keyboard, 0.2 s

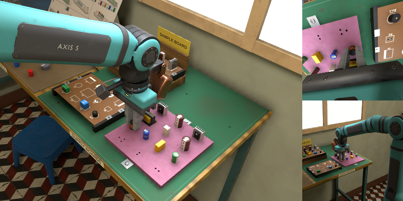R -10 540 563, 0 100 0, -71 0 71, 17. Camera 561, 4 63 77, 100 -7 0

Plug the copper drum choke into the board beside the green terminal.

> r18 x17
